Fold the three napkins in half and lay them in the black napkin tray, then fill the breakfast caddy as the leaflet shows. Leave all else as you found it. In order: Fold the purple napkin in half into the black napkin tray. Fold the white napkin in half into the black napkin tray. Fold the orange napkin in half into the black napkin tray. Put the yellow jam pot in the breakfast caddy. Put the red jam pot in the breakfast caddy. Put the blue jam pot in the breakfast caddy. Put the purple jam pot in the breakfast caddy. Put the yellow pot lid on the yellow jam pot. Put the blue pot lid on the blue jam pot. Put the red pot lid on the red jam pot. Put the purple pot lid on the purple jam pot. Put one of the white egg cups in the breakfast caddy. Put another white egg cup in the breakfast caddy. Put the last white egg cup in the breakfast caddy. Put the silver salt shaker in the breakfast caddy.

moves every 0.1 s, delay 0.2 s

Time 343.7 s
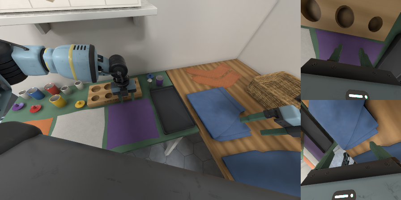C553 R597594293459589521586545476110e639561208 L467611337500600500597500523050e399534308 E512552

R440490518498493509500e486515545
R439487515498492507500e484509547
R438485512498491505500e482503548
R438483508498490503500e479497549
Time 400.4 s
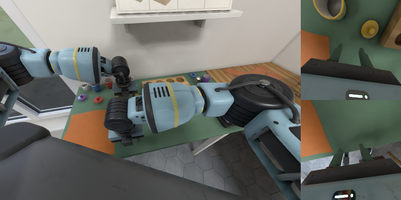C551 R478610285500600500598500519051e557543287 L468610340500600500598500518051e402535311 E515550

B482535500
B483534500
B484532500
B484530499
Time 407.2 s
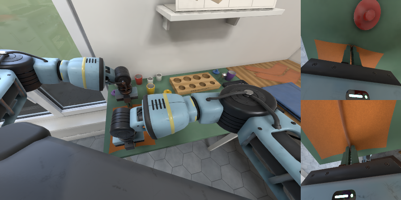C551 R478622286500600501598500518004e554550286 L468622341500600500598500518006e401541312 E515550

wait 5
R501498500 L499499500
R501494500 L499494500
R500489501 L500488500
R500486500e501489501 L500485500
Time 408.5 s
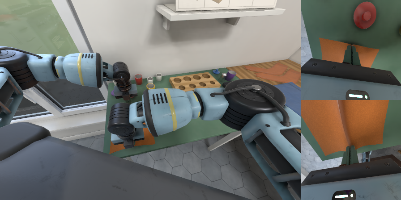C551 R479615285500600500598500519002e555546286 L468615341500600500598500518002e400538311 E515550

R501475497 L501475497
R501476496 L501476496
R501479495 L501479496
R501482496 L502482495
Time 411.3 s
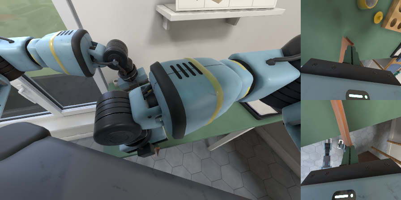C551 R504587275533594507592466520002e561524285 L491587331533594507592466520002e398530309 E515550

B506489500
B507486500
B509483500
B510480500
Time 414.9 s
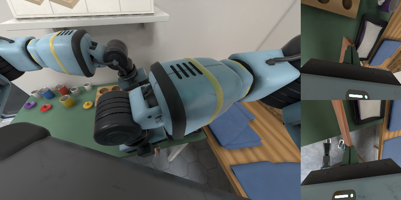C551 R503587275533594508592466521002e560524285 L491587331533594507592466520002e398530309 E515550

B505491500
B503494500
B501496500
hold
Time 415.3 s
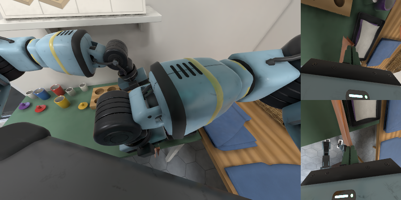C551 R503587275533594508592466521002e560524285 L491587331533594507592466520002e398530309 E515550

hold
hold
hold
hold
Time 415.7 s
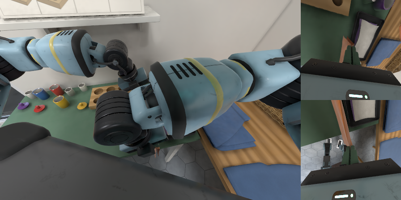C551 R503587275533594508592466520002e560524285 L491587331533594507592466520002e398530309 E515550

hold
hold
hold
hold
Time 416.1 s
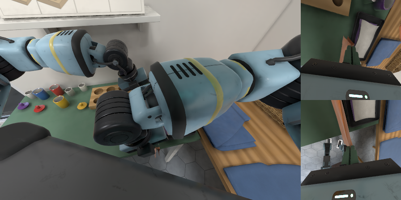C551 R503587275533594507592466520002e560524285 L491587331533594507592466520002e398530309 E515550

hold
hold
hold
hold
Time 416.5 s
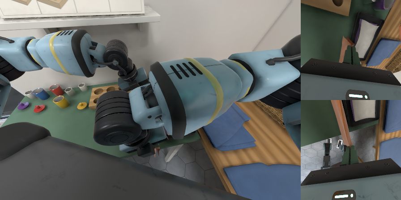C551 R503587275533594507592466520002e560524285 L491587331533594507592466520002e398530309 E515550

R515499505500500498500e510487496 L515499505500500498500
R529498510501500496500e520478493 L529498510501500496500
R535498512501500496500 L535499512501500496500
R534499512501500495500 L534499512501500495500
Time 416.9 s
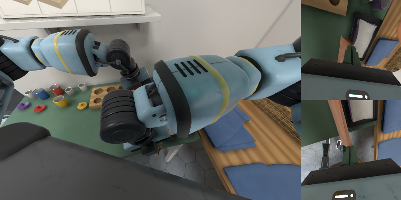C551 R508587277535593508591464520002e563521284 L495587332535593507591464520002e400530310 E515550

R532499513501500495500 L532499513502500495500
R530499513501500495500 L531499513502500495500
R531499512501500495500 L531499513501500495500
R530499513501500495500e516487491 L530499513501500495500
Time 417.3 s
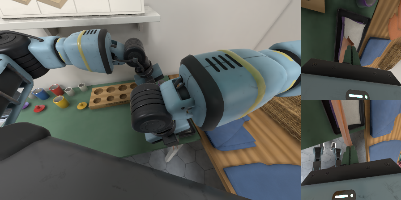C551 R522587282541591509589458520002e573517281 L510586338541591509589458519002e411532315 E515550

R529499513501500495500e513481489 L529499513501500495500e522502504
R528499513501500496500e514489491 L527499513501499496500
R528499514501500497500e518496492 L527499514501499497500
R529501515e519501492 L529502515501500498500
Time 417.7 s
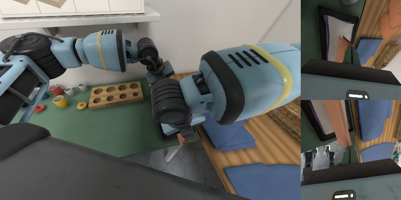C551 R535586288548587510585451519002e581513278 L523586343547587510585452519002e422534317 E515550

R529501516501500499500e521502491 L529502517501500498500
R528502517501500498500e519502492 L528502517
R526502517e517501492 L526501517501500499500
R524503516500500499500 L523502516501500499500
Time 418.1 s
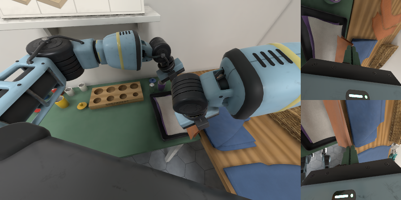C551 R548586295550586511584449518002e590512274 L535587350550586510584449519002e434536319 E515550

R519503514500500499500 L518504514501500498500
R513504513500500498500 L513505513
R507507512 L508506512
R504510511 L504509511
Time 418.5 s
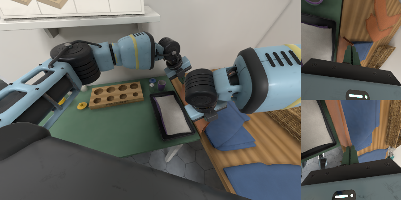C551 R557588302551585511583448518002e597514271 L545588357551585511583447518002e446539318 E515550

R502511509 L502511509
R501509507 L501510506
R497505502 L497506503
R492502499 L492503500
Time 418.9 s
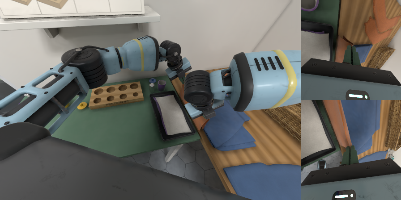C551 R559592306552585511583447519002e597517272 L547592362552585511583447518002e451542317 E515550

R486501497 L486501497
R482501496 L482500496
R480501496 L480500496
R479501496e484498507 L480501496
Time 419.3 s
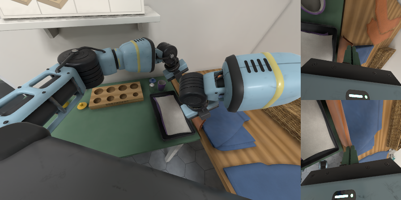C551 R555593306552585511583447519002e594518274 L542593361552585511583447518002e448543318 E515550

R480502495 L480503496
R480504495 L479504495
R479507496 L479506496
R479509496 L480509496
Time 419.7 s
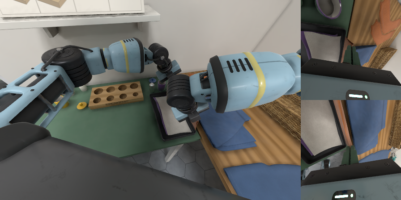C551 R546593304552585511583447518002e587517277 L534594359552585512583447518002e438542319 E515550

R481510496 L481511496
R484512496 L483512496
R485513496 L485513496
R486514496 L486513497
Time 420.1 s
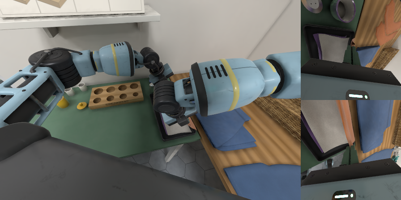C551 R537598302552585511583447518002e579521281 L525598357552585511583447518002e428543318 E515550

R486515497 L486515498
R486515498 L486515497
R487514497e486507504 L487515497e489503497
R489513497 L489513498
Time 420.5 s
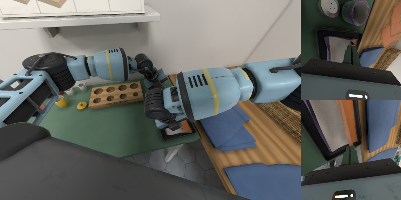C551 R531604301552585511583447518002e573525283 L518604356552585511583447518002e422546318 E515550

R491512498 L491512498
R492512498 L492512498
R493509499 L493508499
R494508499 L494508498
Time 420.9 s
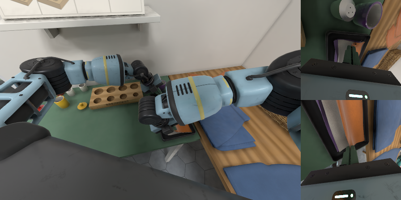C551 R526610300552585511583447518002e567530285 L514611355552585511583447518002e418549317 E515550

R495507499 L495507499
R496506499 L496506499
R498503499 L498504500
hold
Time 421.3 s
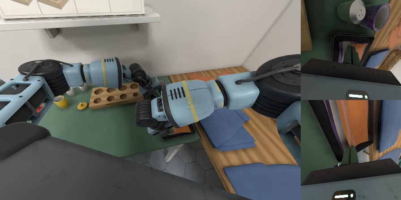C551 R524614299552585511583447518002e564533286 L511614355552585511583447518002e416550316 E515550

hold
L500499500
R500500500500500500510 L500499500500500500510
R499500500500500500506 L499500500500500500506
R499500500500500500507 L498500500500500500504
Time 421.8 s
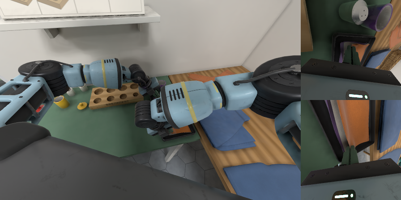C551 R523614299552585511583447518002e563534286 L511614354552585511583447518002e415551316 E515550

R498500499 L498500500
R497500499500500500505 L498500499500500500506
R497499499 L497499499500500499500
R496499500501500499500 L496499499
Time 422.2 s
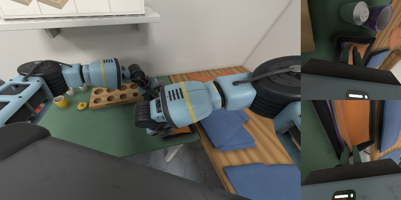C551 R523614299552585511583447519013e563534286 L510614354552585511583447518013e415551316 E515550

R495498499501500498500 L495498499500500499500
R494497499 L494497499500500498500
R494496499500500499500 L493497499500500498503
R494496499500500499507 L494497498500500499507
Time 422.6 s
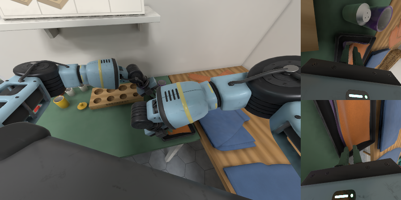C551 R521614298553584512582445518013e561534286 L508614354553584511582446518013e412551315 E515550

R493494498500500501500 L494494498500500501500
R493492498500500503511 L493491498500500503505
R493489498499500504500 L492488498499500504500
R492487497499500504505 L492487497499500505505
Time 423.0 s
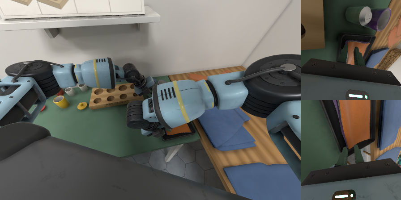C551 R518611298553584512582446518025e559533286 L505611353553584512582446518025e409550314 E515550

R491486497499500504500 L492486497499500505500
R491487496499500505506e502492499 L491488496499500505507
R489489495498500507500e505492499 L489489496498500507500e499486500
R486491495498500509507 L486491495498500509506
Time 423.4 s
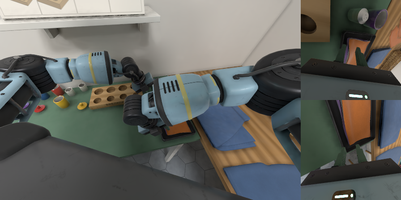C551 R514606296547588511585452519036e560531286 L502606352547588510586452519036e407546314 E515550

R484492494498500511500 L485491494498500510500
R483493492497500511507 L483494492497500511507
R481493492497500510500 L481492491497500511500
R481494492498500509500 L481494491498500510500
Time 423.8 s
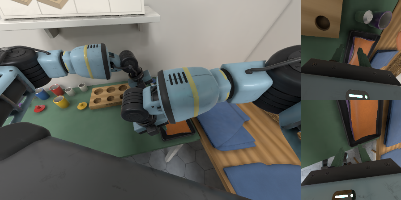C551 R508602294534594508591465520050e563528285 L495602349535594508591465520049e407540314 E515550

R489496494499501506500 L488496495499500506500
R497499498
hold
hold
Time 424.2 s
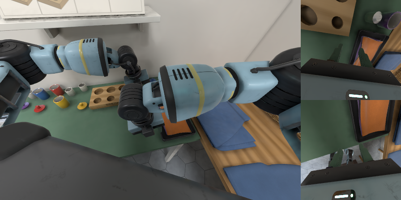C551 R502599291524597505595476520050e564529286 L489599346524597505595476521050e406536314 E515550

R516500505502501501500 L492501499502502501500
R533500510505503503503 L484502498505503503503
R540500512506503503500 L482502498506503503500
R540501512505503503500e542494488 L482501498505504503500
